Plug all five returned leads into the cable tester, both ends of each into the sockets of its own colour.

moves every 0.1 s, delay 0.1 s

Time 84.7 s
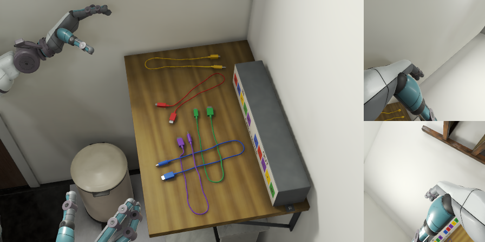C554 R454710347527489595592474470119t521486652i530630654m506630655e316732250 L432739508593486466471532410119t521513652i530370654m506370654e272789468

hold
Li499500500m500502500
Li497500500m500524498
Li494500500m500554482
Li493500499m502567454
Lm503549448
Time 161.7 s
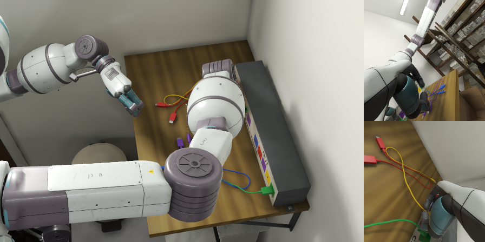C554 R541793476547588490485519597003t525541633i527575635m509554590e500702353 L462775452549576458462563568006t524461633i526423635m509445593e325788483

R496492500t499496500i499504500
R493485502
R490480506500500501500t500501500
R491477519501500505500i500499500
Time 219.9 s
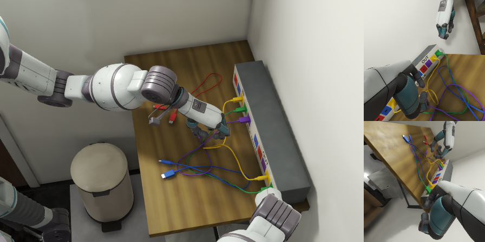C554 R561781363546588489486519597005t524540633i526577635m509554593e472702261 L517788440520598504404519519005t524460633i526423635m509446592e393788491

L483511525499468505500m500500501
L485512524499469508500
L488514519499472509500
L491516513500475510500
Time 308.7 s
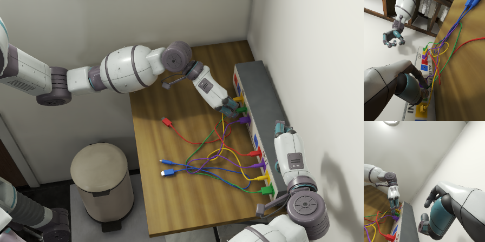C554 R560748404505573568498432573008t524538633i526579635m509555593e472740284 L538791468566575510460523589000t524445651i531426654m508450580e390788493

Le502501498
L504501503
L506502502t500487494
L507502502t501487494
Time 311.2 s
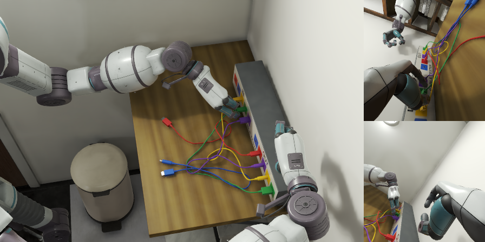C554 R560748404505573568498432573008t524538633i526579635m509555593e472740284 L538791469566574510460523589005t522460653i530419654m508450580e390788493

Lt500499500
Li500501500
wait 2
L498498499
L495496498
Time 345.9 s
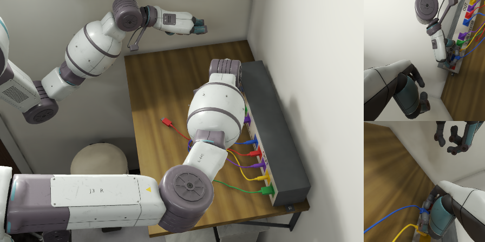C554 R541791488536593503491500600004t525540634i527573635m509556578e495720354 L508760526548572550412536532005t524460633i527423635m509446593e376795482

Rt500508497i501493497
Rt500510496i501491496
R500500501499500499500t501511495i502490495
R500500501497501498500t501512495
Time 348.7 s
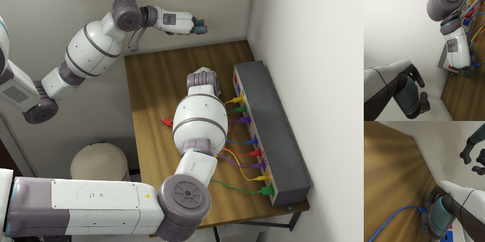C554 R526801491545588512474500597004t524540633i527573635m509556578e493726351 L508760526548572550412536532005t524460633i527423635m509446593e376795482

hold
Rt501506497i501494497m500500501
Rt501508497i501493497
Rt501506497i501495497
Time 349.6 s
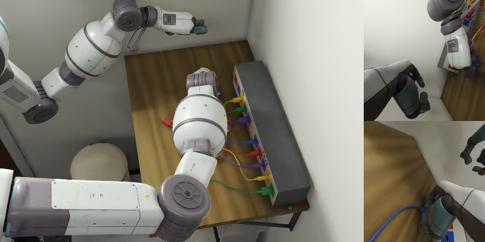C554 R526802491545588512474500597005t524540633i527574635m509556578e493726351 L508760526547572550412536532005t524460633i527423635m509446593e376795482

Rt500496500i499503500
R499501499t500493500i499507500m500499506
R498502498t500496500m500499507
R498503499m500500507
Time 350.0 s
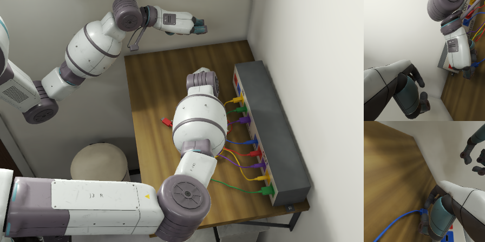C554 R526802491545588512474500597010t524536633i526578635m509556579e493726351 L508760526548572550412536532005t524460633i527423635m509446593e376795482

R499503500m500500508
R500504500m500500507
R500504500m500499506
hold
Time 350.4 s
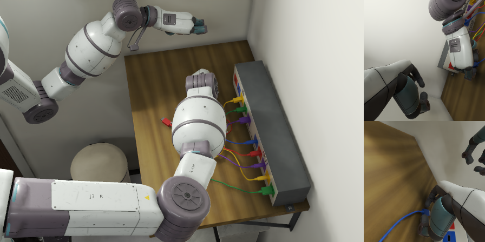C554 R526803490545588512474500597014t524534633i526582635m509555590e493727351 L508760526548572550412536532005t524460633i527423635m509446593e376795482

hold
R500500500500497500500i500501500m500500501
R500498500500494500500
R501498499500488500500
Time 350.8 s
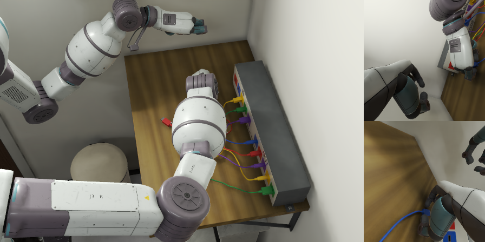C554 R525803490545588513473500596013t524534633i526582635m509554592e493727351 L508760526547572550412536532005t524460633i527423635m509446593e376795482

R502498499500484500500
R503499499500482500500
R501500500500481501500
R501500500500481501500
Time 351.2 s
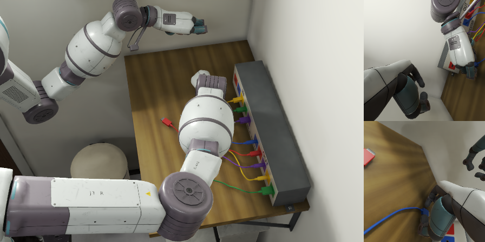C554 R526802490542588522454500589014t524534633i526583635m509554593e495723351 L508760526548572550412536532005t524460633i527423635m509446593e376795482

R501500500500482501500e494511507
R501502500500487500500
R501502500500492500500
R500505500
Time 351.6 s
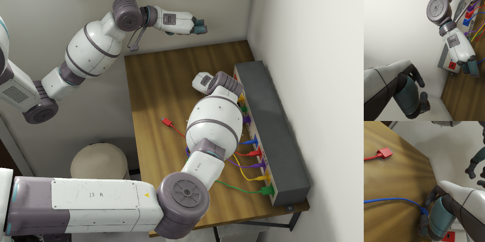C554 R526802491534588532434499575014t524534633i526583635m509554593e493727353 L509760526548572550412536532005t524460633i527423635m509446593e376795482

hold
R500502500
Ri500500501
hold
hold
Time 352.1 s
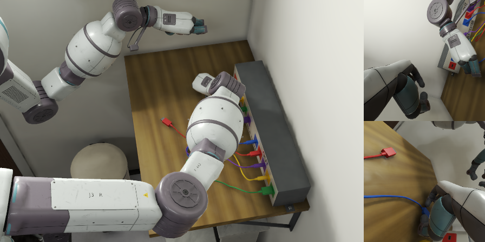C554 R526803491533589532432499573013t524534633i526582635m509554593e492728354 L508760526548572550412536532005t524460633i527423635m509446593e376795482

R501502500501500501500t500503501i500498501
R501502500502500501500t500505500i500496500
Ri500495500
hold
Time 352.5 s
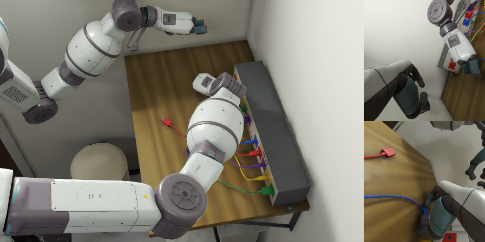C554 R526803491532588534431497573008t524538633i526579635m509554593e491729354 L508760526547572550412536532005t524460633i527423635m509446593e376795482

Ri500496500
Ri500496500
Rt500496500
Ri500499500
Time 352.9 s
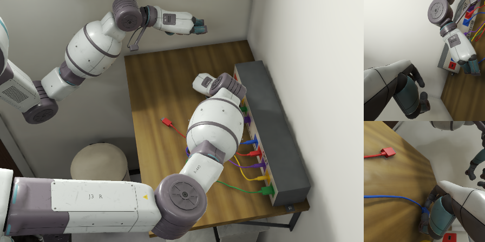C554 R526803491532588534431497573006t524539633i526576635m509554593e491729354 L508760526548572550412536532005t524460633i527423635m509446593e376795482

R501498499499500499500t501504499i501497499m500500499
R502493499498502499500t501511496i501492496m500499496
R503486500498507499500t502515494i502488494
R503482501498514500500t501508497i501493497m500500496e511473495
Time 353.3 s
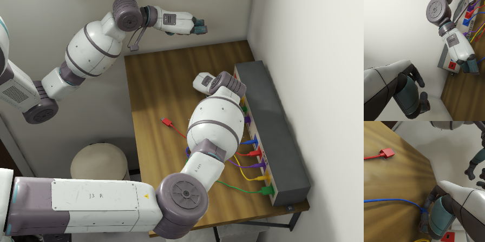C554 R526801491533589532433498574003t524540632i527574634m509554591e492728353 L509760526548572550412536532005t524460633i527423635m509446593e376795482

R505480501498520502500i501494498m500500496e513467495
R507480500499523503500t501509497i502492497m500500496e509475495
R510483499499525503500t501510496i502491496m500500496e505486495
R515487497499527503500t501511495i502490495m500500496e503491497
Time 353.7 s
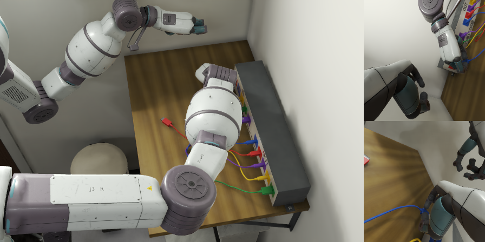C554 R529793490539590519457499590003t524540633i527573635m509554586e496717352 L508760526548572550412536532005t524460633i527423635m509446593e376795482

R517492495499524502500t501513494i501489494m500500496
R518497495500518501500m500500496
R514501497500510501500t502514494i502487494m500501497
R510503498t502513494i502488495m500501498
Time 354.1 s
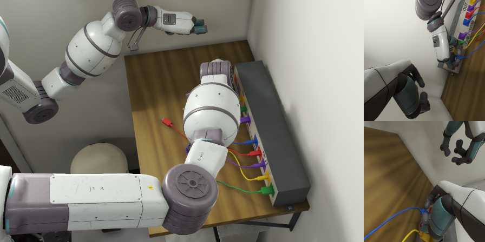C554 R536791488540591506486499599003t524540633i527573635m509554581e497715351 L508760526548572550412536532005t524460633i527423635m509446593e376795482

R507501499500501500500t502512495i502490496m500501498
Rt501508496i501494497m500501498
Rt501507497m500501499
R500500500500500499500
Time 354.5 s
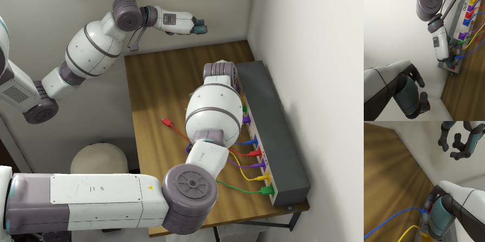C554 R538791487540592506488499599003t524540634i527573635m509556578e497715351 L509760526548572550412536532005t524460633i527423635m509446593e376795482

R500500500
hold
hold
R502500502499505504500
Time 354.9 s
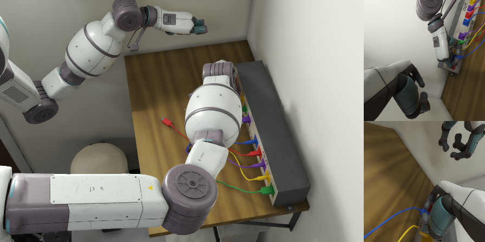C554 R538791487540591505488499599004t523540634i527573635m509556578e497715351 L508760526548572550412536532005t524460633i527423635m509446593e376795482

R504499503497509508500
R505499503496507509500
R505499502497503509500
R503500501
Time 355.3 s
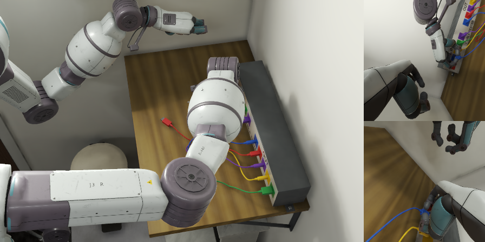C554 R540791488531595499497502600004t523540634i527573635m509556578e497715355 L508760526547572550412536532005t524460633i527423635m509446593e376795482

Rt502508496
hold
hold
R501500500500500501500
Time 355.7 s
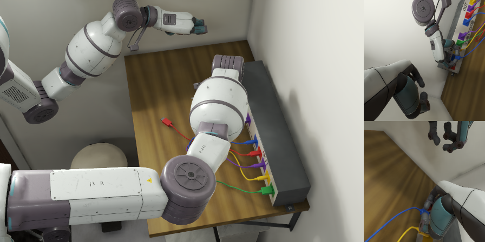C554 R540791488528596499497502600004t524540634i527573635m509556578e496715357 L508760526547572550412536532005t524460633i527423635m509446593e376795482

R503500501500499502500
R503500501
R503500500
R502500500
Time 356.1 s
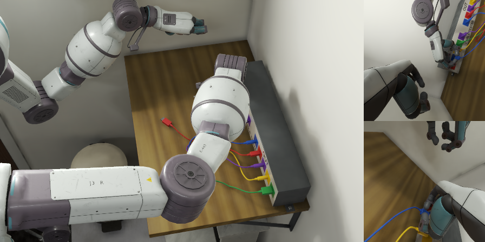C554 R541791488526597499496502600004t524540634i527573635m509556578e496715357 L508760526547572550412536532005t524460633i527423635m509446593e376795482

R503500500t501509496i501493497
Rt501510495i501492496
Rt501512494i502491495
Rt501513494i502489495
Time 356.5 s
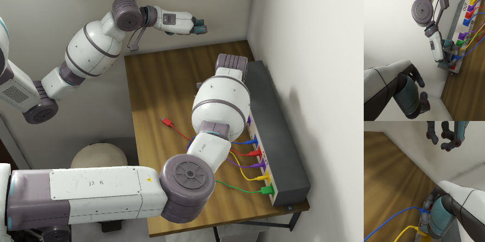C554 R541791488526596499496502600004t525540634i527573635m509556578e496715358 L508760526548572550412536532005t524460633i527423635m509446593e376795482

Rt501514493i502488494
Rt502517491i503485492
R501501500499500499500t502519490i504484491
R501501500499499498500t502520490i504483491
R500501500499498498500t501518491i500484491
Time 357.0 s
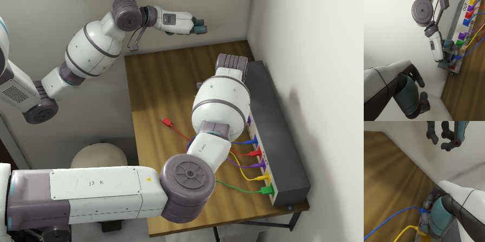C554 R541791488527596498496503600003t525541634i530573636m509556578e496715358 L508760526548572550412536532005t524460633i527423635m509446593e376795482

R500501500499499498500t503514494i493488493e501495501
R500500501499501499500t505511495i491489493
R502500501500502499500t503512495
Rt501509496i501493497
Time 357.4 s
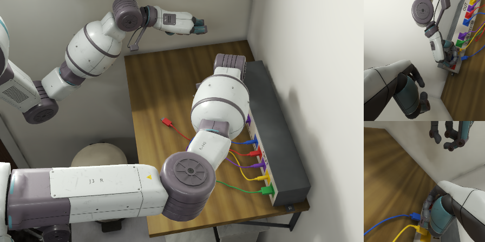C554 R542791488529596497495504600000t525549630i529565632m509556578e497714358 L508760526548572550412536532005t524460633i527423635m509446593e376795482

R501501499500499500500t502511495i502491496
R501499499500498500500t502513494i502489495
R501500500t502514493i501488494
Rt502514493i499488494
